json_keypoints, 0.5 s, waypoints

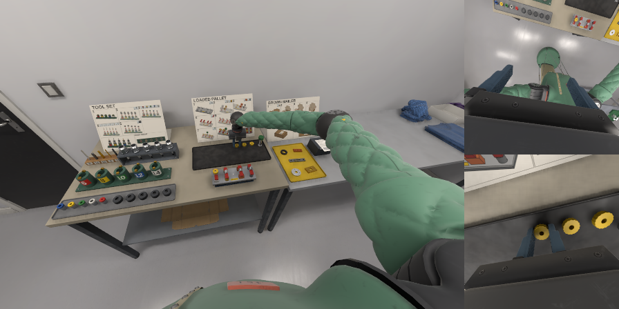R 927 -185 20, 0 0 -100, 1 -100 0, 28. L 419 263 870, 0 0 -100, 0 -100 0, 110. Base. Head -10 45. Camera 144 -12 740, 69 -12 -71, -17 -98 0
{"right": {"points": [927.2, -184.5, 139.6, 926.7, -160.9, 19.6, 927.1, -208.6, 19.7]}, "left": {"points": [419.3, 263.8, 989.8, 419.5, 198.2, 870.1, 419.4, 328.2, 869.5]}, "base": [0.0, 0.0, 0.000], "head": [-0.175, 0.784]}

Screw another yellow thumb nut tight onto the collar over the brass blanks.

{"right": {"points": [891.8, -168.9, 170.3, 891.3, -159.1, 50.3, 891.5, -179.2, 50.3]}, "left": {"points": [419.7, 263.7, 989.7, 419.8, 198.2, 870.0, 419.7, 328.2, 869.4]}}
